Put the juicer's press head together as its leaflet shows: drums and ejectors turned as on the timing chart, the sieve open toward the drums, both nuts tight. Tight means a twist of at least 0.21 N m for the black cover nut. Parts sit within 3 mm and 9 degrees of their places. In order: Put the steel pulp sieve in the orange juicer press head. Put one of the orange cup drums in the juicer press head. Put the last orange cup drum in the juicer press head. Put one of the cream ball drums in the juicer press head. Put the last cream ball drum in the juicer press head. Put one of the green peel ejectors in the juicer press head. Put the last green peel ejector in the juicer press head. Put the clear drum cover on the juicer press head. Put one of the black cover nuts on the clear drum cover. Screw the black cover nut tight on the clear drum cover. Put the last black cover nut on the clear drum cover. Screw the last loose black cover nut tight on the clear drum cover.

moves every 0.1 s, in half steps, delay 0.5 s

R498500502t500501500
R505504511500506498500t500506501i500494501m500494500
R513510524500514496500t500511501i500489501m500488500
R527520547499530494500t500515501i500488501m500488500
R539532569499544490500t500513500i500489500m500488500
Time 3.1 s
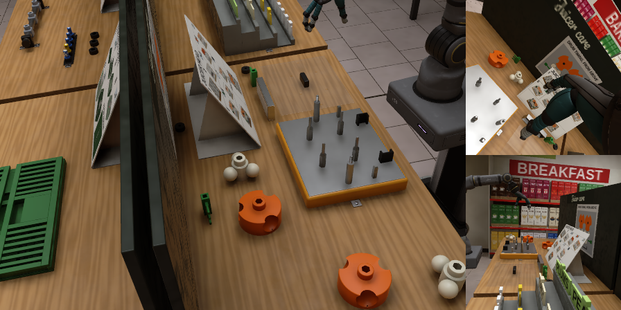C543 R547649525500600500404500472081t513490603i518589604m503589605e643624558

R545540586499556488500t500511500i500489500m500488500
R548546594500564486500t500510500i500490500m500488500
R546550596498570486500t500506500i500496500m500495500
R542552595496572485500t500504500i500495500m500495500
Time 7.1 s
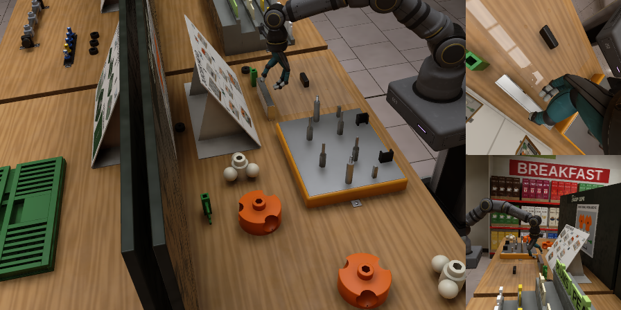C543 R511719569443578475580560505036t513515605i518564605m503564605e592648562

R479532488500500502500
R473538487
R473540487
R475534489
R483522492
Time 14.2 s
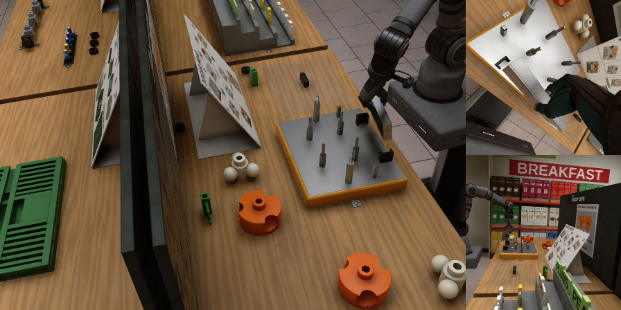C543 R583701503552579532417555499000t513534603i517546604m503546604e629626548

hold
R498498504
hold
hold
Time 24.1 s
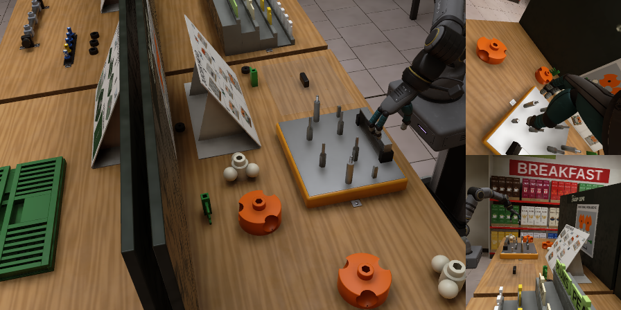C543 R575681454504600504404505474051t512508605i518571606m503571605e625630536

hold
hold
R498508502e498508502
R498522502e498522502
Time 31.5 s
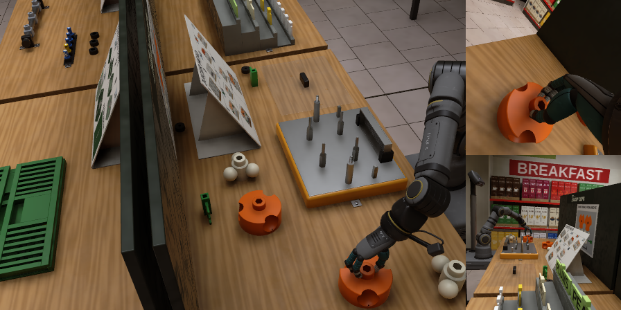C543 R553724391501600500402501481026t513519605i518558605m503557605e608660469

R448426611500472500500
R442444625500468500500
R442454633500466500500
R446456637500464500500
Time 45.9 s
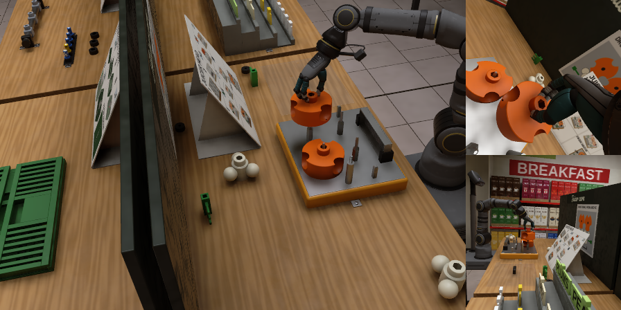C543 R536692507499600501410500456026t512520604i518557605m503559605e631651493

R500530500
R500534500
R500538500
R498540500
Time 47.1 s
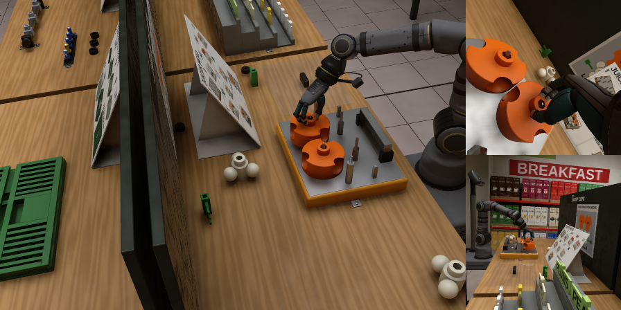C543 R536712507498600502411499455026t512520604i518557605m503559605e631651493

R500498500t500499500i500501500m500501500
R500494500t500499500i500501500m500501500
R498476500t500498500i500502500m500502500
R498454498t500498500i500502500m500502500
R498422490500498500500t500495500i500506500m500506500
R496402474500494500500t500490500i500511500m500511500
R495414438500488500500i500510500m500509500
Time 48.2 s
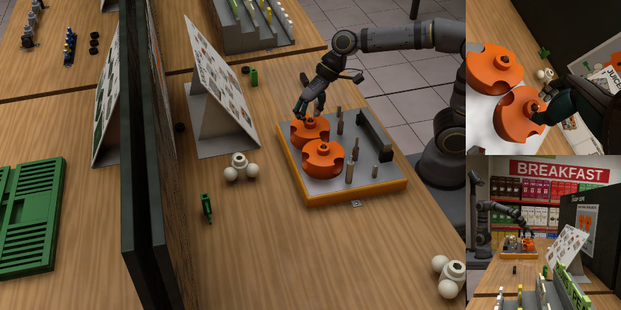C543 R536706506498600502411499455036t512515604i518563605m503564605e632651493

R491518346498472500500
R491518346498472500500
R491518346498472500500
R493518346498470500500
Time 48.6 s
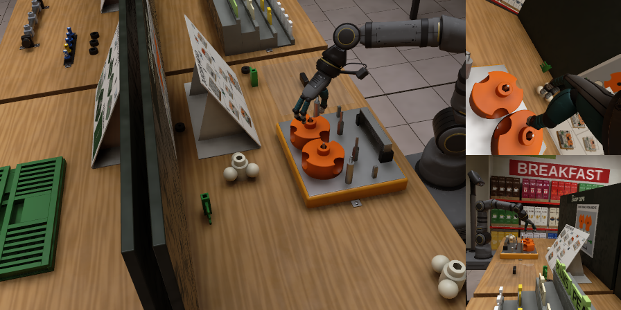C543 R535697492499600502416500446051t513507604i518571605m503571605e633651492

R495518346498470500500
R501520346498470500500
R507520346498472500500
R517520346498472500500
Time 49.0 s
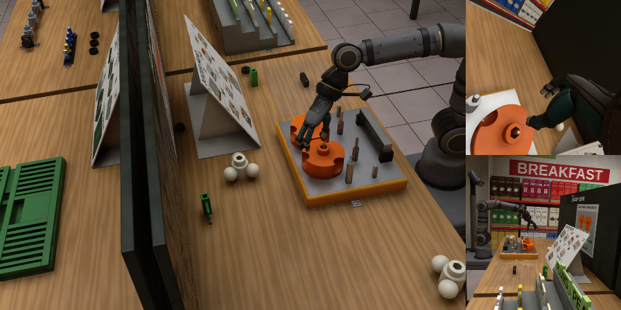C543 R534700468499600502425500434052t513507604i518571605m503571605e631651491

R527520348498472500500
R541520353498472500500
R554520359498474500500
R574520371498476500500
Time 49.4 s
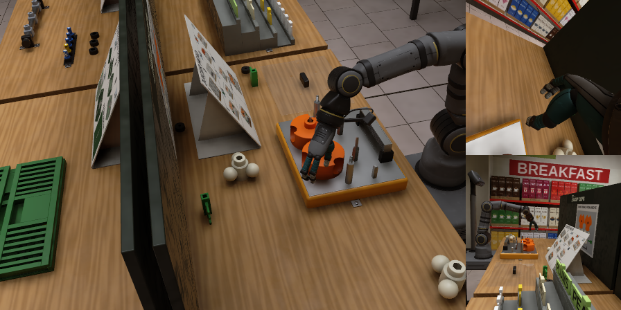C543 R534703444499600501436500423052t513507604i518571605m503571605e624652490

R594520384498478500500
R614518402498480498500
R627516422498484498500
R639514442500488498500
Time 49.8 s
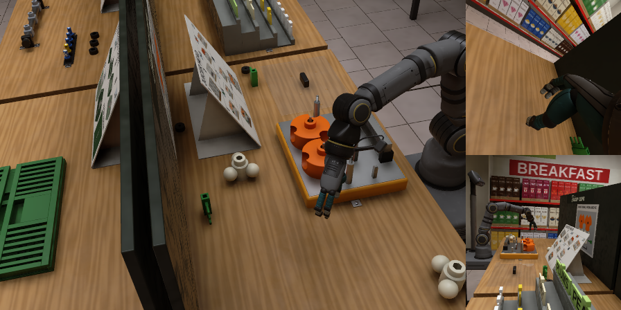C543 R538706420499600501448500415052t513507604i518571605m503571605e616653486

R647514457500490500500
R649514467500492500500
R650514473500492500500
R646514475500494498500
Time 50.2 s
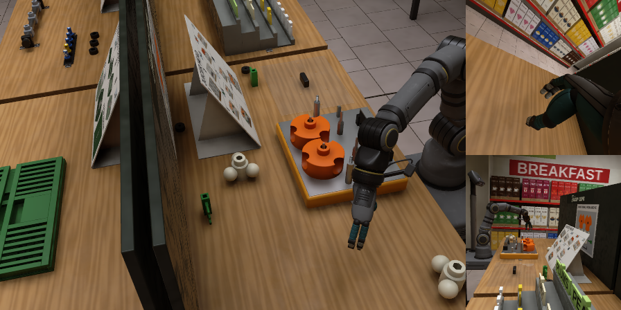C543 R553709402500600500458500409052t513507604i518571605m503571605e615654483

R638514476500494498500
R610520482
R578522487
R546518495
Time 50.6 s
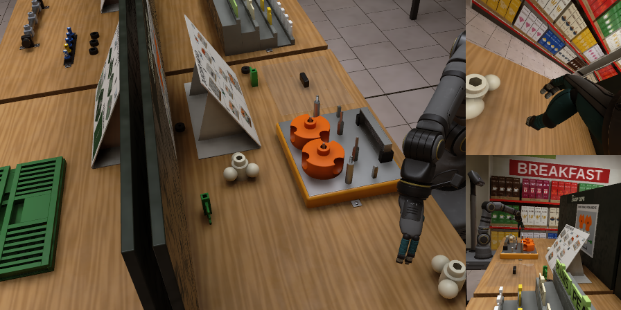C543 R575711395499600500463500407052t513507604i518571605m503571605e624652484

hold
R508504500500498500500
hold
hold
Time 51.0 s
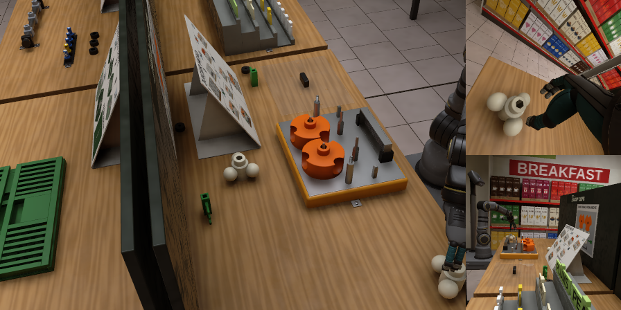C543 R594714391500600500466500406052t513507604i518571605m503571605e632651487

hold
R498516502t500503500i500497500m501497500
R498534502t500504500i500498500m501499500
R496548502t500510500i499494500m500497500
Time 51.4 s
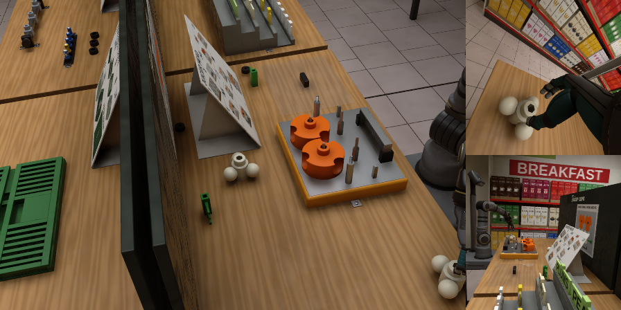C543 R600716391500600500467500406052t513507604i518571605m503571605e634651488

R496550502t500502500i500499500m500499500
R496538502t500508500i500494500m500496500
R498520502t500497500i500501500m500499500
hold
hold
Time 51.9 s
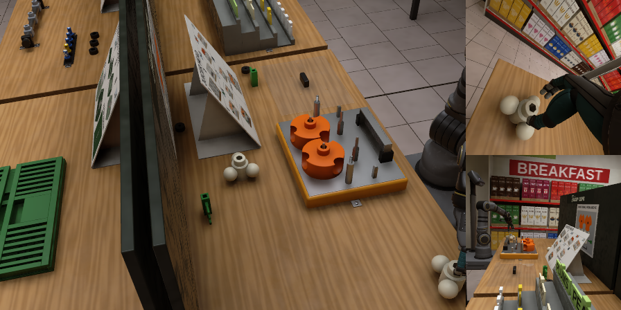C543 R600718391500600500467500406048t513509604i518570605m504570605e633651487

hold
hold
Rt500503500i500497500m500497500
Rt500505500i500495500m500495500
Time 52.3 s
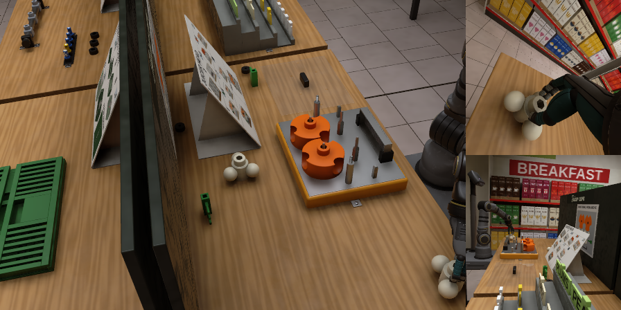C543 R600724391500600500467500406039t513515605i518565605m503567605e631651486

Rt500505500i500495500
Rt500505500i500495500m500495500
Rt500504500i500495500m500495500
Rt500504500i500495500m500495500
Rt500504500i500495500m500495500
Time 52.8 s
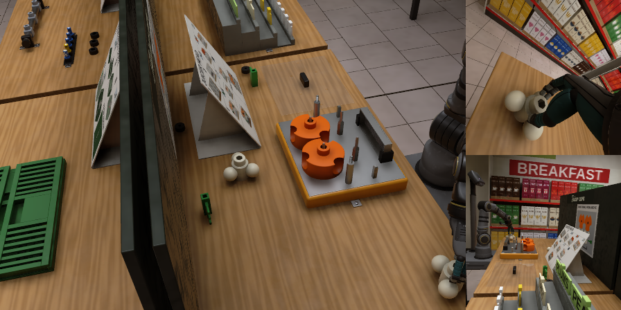C543 R600725391500600500467500406042t513512604i518566605m503567605e631651486

Rt500499500i500494500m500501500
Rt500506499i500496499m500499499
Rt501513497i500493498m500497499
Rt501514497m500496499
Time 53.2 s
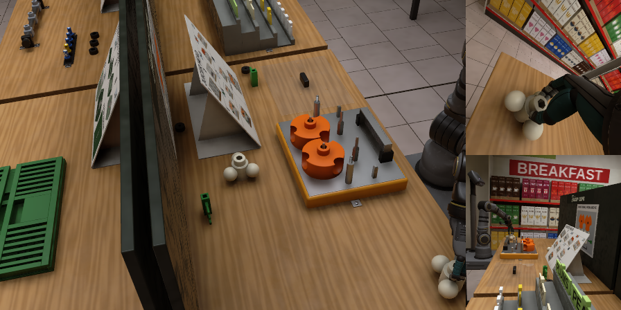C543 R600725391500600500467500406030t513518605i518560605m503561605e631651486

Rt501511497i500495498
R498496500t501512497i499493498
R498494500
R498488502t501511498
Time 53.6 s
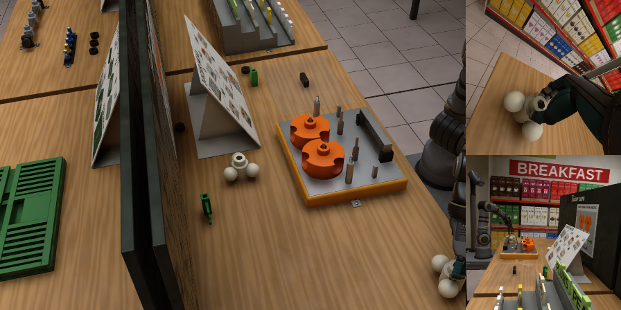C543 R600725391500600500467500406028t513518605i518557606m503559605e631651486

R492474506
R482460512
R456450525500496500500
R427444539500494500500t501512497i500491498
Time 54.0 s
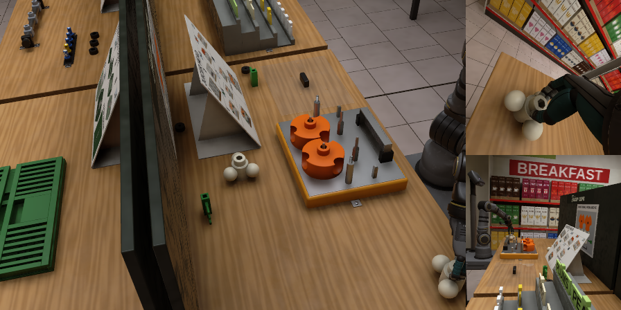C543 R600725391500600500467500406026t513520604i518558605m503559605e631651486

R401444550500492500500t501513497i500490498m500496499
R385446560500492500500t501515496i500489497m501495498
R381448570500492500500t501516496
R387448580500492500500t501518495i499487496m501493498
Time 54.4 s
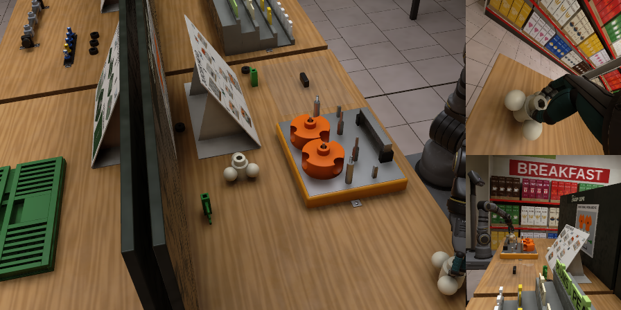C543 R598721391500600500467500406026t513520604i517558605m503559605e632651487

R398446592500492500500
R414444605500490500500
R432440617500490500500
R448440625500490500500
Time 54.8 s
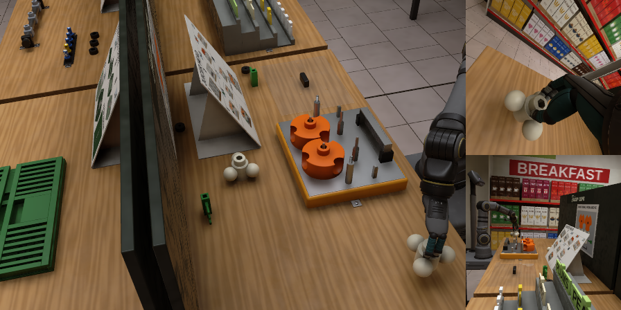C543 R584713399500600500471500404026t513520604i518558605m503558605e632651488

R464440631500490500500
R476440634500490500500
R488440636500490498500
R496442638500490498500e528502506
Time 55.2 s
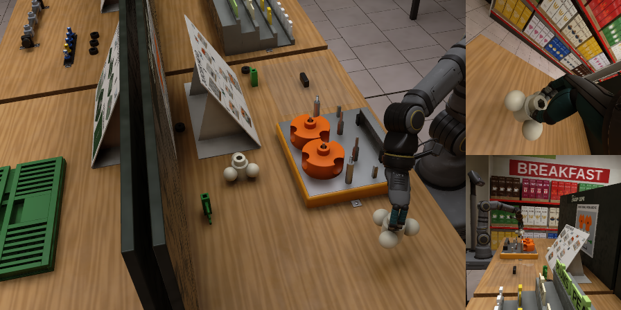C543 R568705413500600500475500403025t513520604i518557605m504558605e631651489

R502444638502490498500
R504444638502490500500
R508444638502490500500
R508446640502492498500
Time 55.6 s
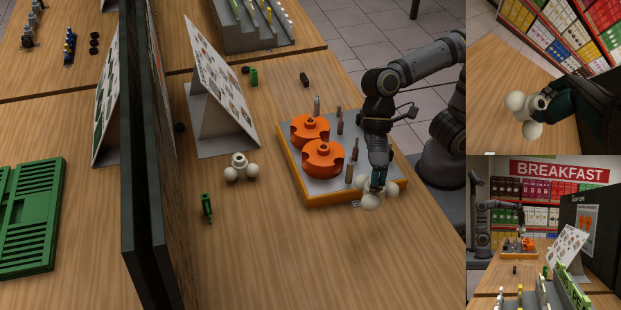C543 R562695433499600500481500402025t513520604i518557605m504558605e635651492

R508448640502492498500
R508462636502492498500
R506502614502492498500
R505546584
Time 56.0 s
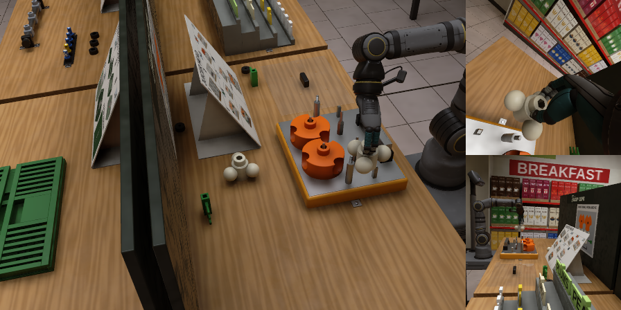C543 R562687454499600500486500401025t513520604i518557605m504558605e639651494

R503568550
R502564526
R500544510
R500524504
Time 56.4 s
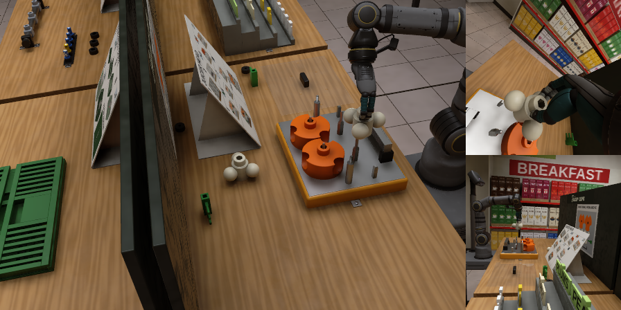C543 R563679475499600500491500400025t513520604i518557605m504558605e639651495

hold
hold
hold
hold
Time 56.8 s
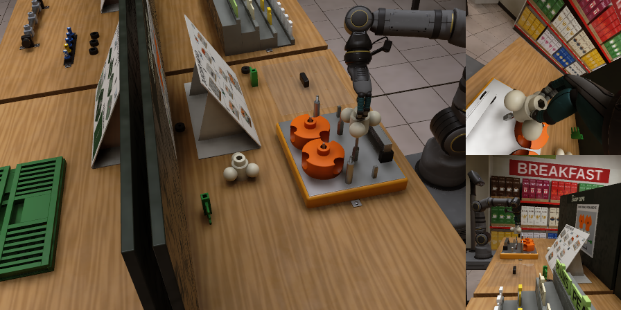C543 R564688483500600500492500400025t513520604i518557605m504558605e639652495

R500516500500498502500t503518495i500488497m500494498
R500534498500496504500
R500550498
R500556500
R500550500
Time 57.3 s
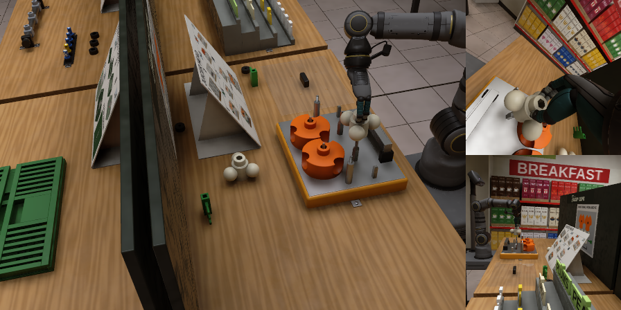C543 R564690483500600500492500400025t513520604i518557605m504558605e639652495

R500540500
R498532500
R498528500
R498530502
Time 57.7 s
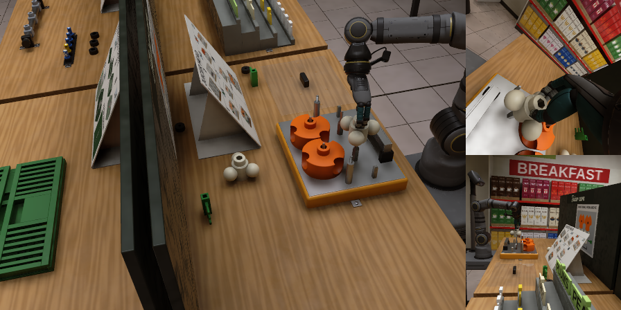C543 R564696483498600500494500400025t514520604i519557605m504558605e640652495

R500532502
R498536502
R500540500
R498540500
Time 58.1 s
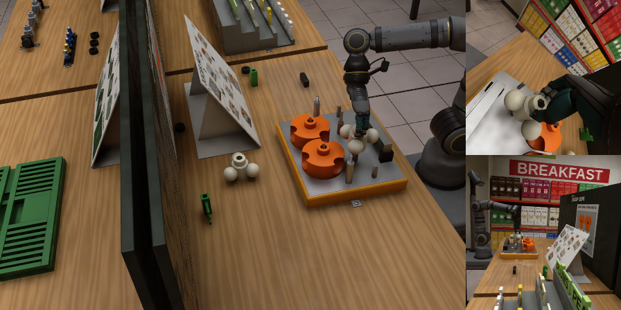C543 R564702483498600500494500400025t514520604i519557605m503558605e640652495

R500538500
R500526500
Rt500518495
hold
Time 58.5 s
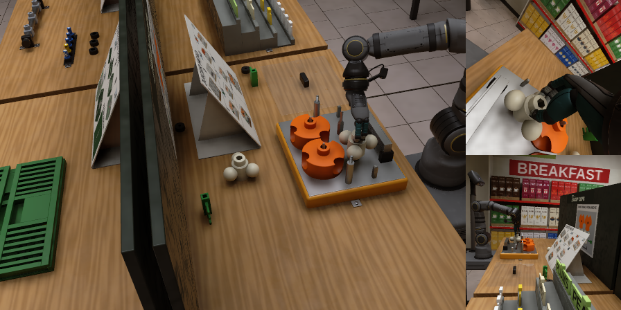C543 R564708483498600500494500400025t514520604i519557605m503558605e639652495

hold
hold
R498500500t501509498i499494498m500497499
Rt501500500i500500501m500499500
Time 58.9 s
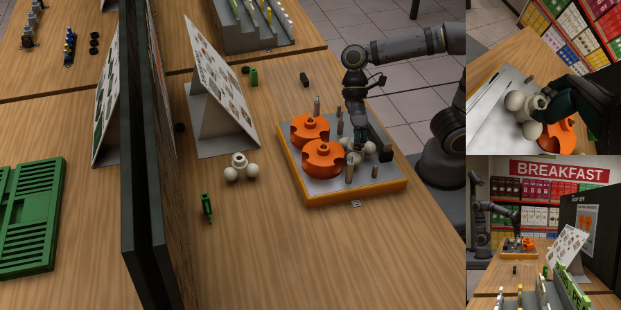C543 R564713483498600500494500400025t514520604i519557605m503558605e639652495

R498498500t500499500i500501500m500501500
R498494502t500499500i500502500m500502500
R498476502t500499500i500502500m500503500
R492456502500504500500t500498500i500503500m500503500
R468436501500518500500t500492500i500509500m500508500
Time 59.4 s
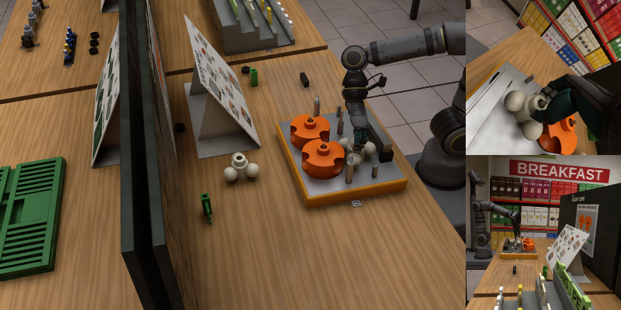C543 R564714483498600500494500400025t513520604i518557605m503558605e639652495

R438428501500534500500t500490500i500511500m500510500
R406442502500552498500m500509500
R382462504500564500500
R366482504498572500500i499502499
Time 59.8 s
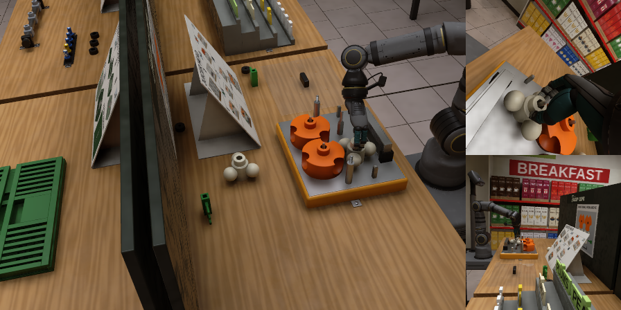C543 R564713483498600500494500400030t513517604i518560606m503560605e639652495

R356494506498574500500
R350506505498574500500
R346514505500570502500
R344524505500564502500
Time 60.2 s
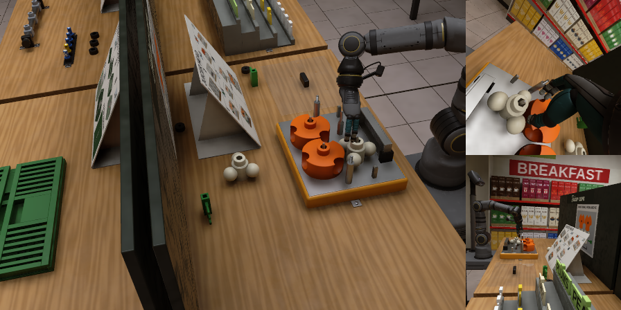C543 R557703483499600501480501402048t513509605i518570606m503570605e636651495

R344532505500558502500
R346540503498550502500
R348546505498544502500
R354550505500538502500
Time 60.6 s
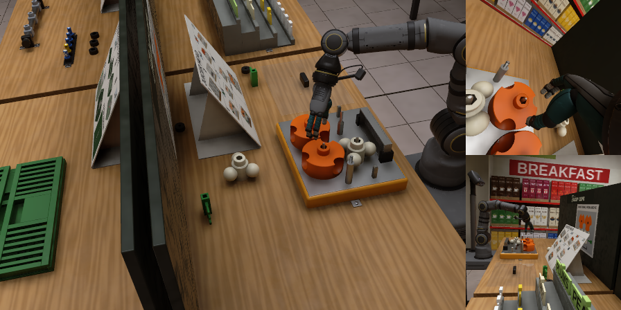C543 R536701484500600501445501417052t513507605i518572605m503572605e624651494

R364552506500534502500
R392552502500526502500
R422546501500518504500
R456532501
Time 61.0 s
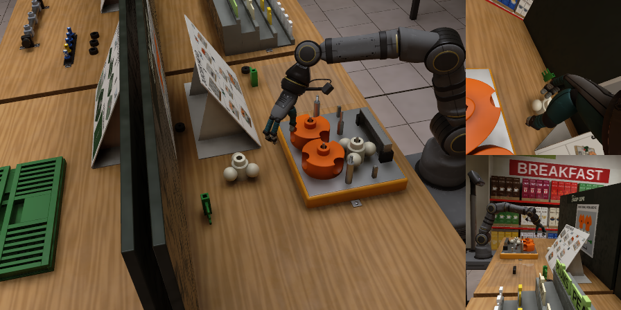C543 R512705485501600501421502438052t513507605i517572605m503572605e608655492

R478518502500506502500
hold
hold
hold
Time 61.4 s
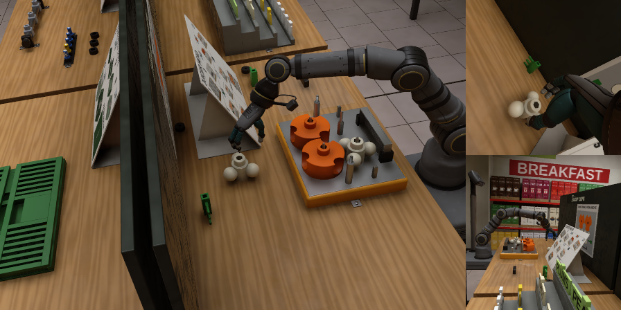C543 R491712485502600500411502454052t513507605i517572605m503572605e590666491

hold
R500518500t500503500i500496500m500497500
R500534500i500497500m500499500
R500548502t500509500i500494501m500497500
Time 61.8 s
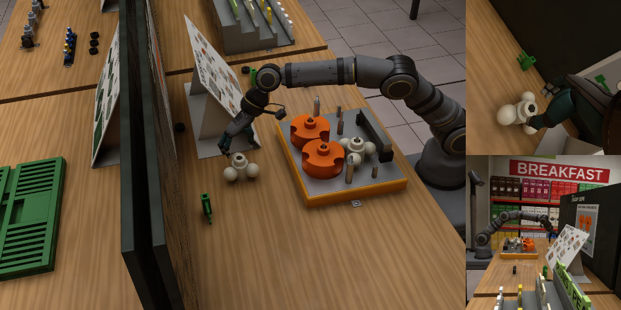C543 R485716485501600500409501459052t513507605i517572605m503572605e586670490

R500548502t500502500i500499500m500499500
R500536502t500508500i500495500m500496500
Rt499498500i500501500m500499500
hold
hold
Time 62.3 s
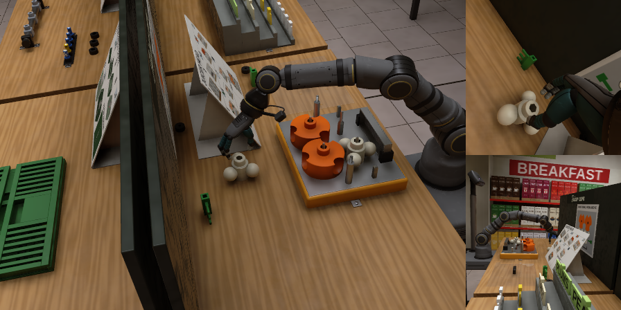C543 R485718485501600500409501459049t513509605i517569605m503570605e585670490

Rt500498500
R502500500
hold
hold
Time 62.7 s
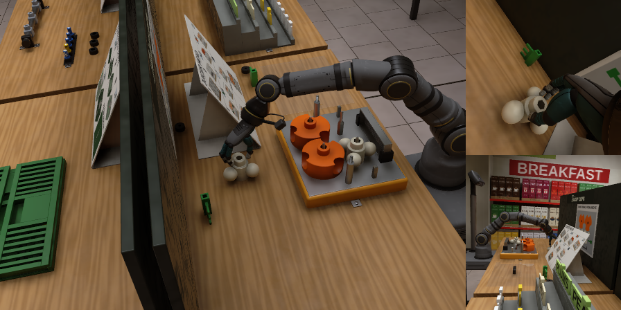C543 R485725485501600500409501459039t513515605i517566605m503568605e585670490

hold
Rt500503500i500497500m500497500
Rt500505500i500495500m500495500
Rt500505500i500495500m500495500
Rt500505500i500495500m500495500
Rt500504500i500495500m500495500
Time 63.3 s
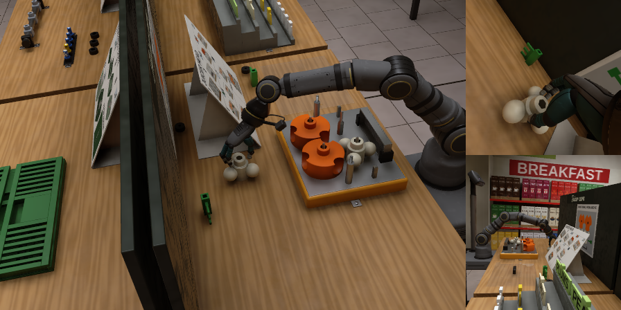C543 R485725485501600500409500459044t513511605i517568605m503568605e585670490

Rt500504500i500495500m500495500
Rt500504500i500499500m500495500
Rt500500499i500501500m500495500
Rt500501500i500498500m500499500
Rt500508499i500493499m500498499
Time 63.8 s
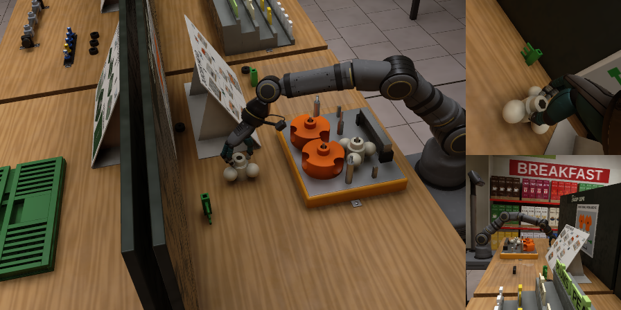C543 R485725485501600500409501459034t513516605i517563605m503563605e585670490

R498498500t501514497i500490498m500497498
R498494502t501512497i500492498
R500488502t501513497i500492498m500496499
R502472502
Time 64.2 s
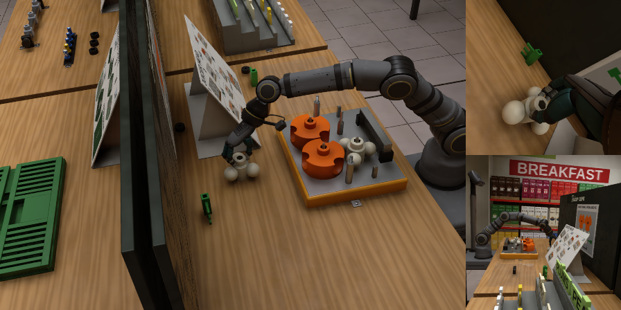C543 R485725485501600500409500459028t513518605i518561606m503558606e585670490

R506452502
R520428506500496500500t500511497
R540408513500490500500t500512497i499492498m501495498
R568404525500484500500t501514497i499491498m501494498
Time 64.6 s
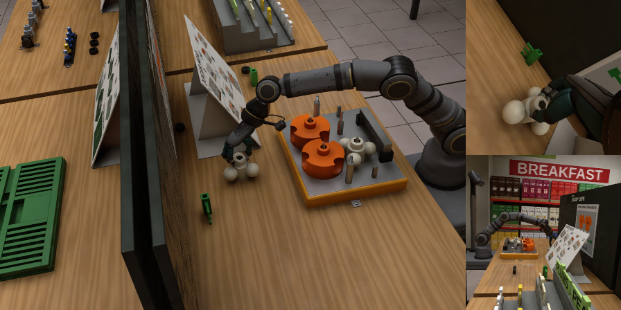C543 R485725485501600500409501459025t513520604i518558605m503558605e585670490

R591408534500480500500t501516496i499490497
R609416540500478498500
R617422542500476498500i499490497
R623428542500474498500
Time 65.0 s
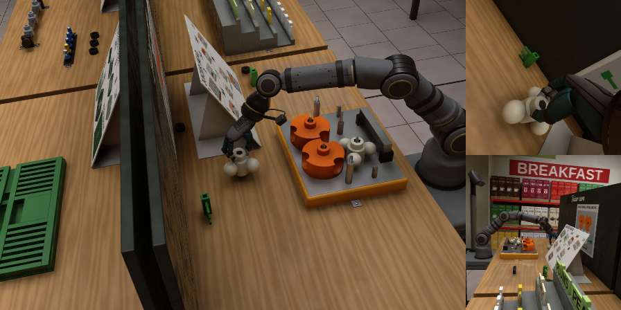C543 R486719485501600500409501459025t513520604i518558605m503558605e586669491

R625432544500472498500
R627436544500472498500
R629442546500472498500
R631450546500472498500
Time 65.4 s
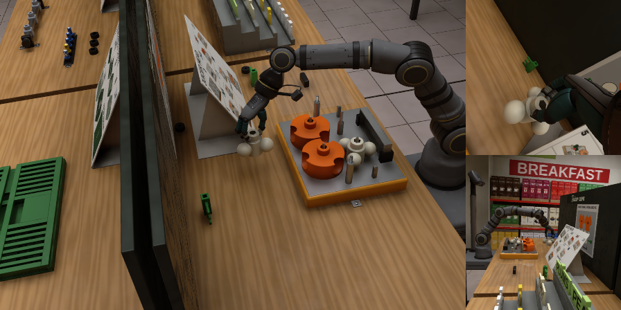C543 R498705490500600500413500450024t513521604i518557605m503558605e596661493

R633456546500470498500
R635462548500470498500
R635468548498470498500
R629484546498472498500
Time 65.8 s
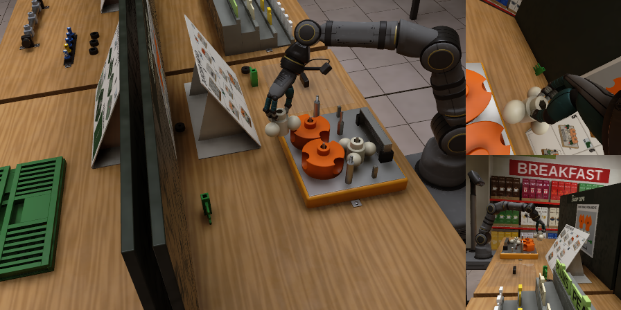C543 R517694497500600500421500439024t513521604i518557605m503558605e611654495

R615504540498474498500
R584524529500480498500
R552536519
R524532508
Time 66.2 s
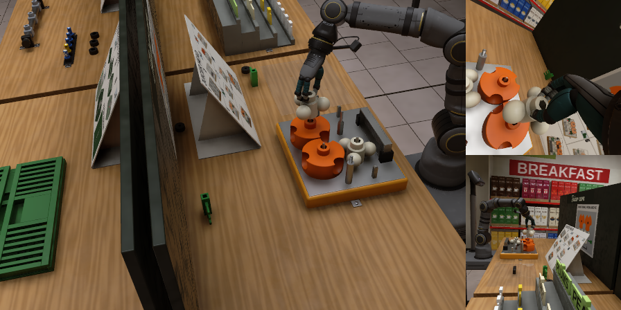C543 R537687504500600501431501428024t513521604i518557605m503558605e624651495

hold
hold
hold
hold
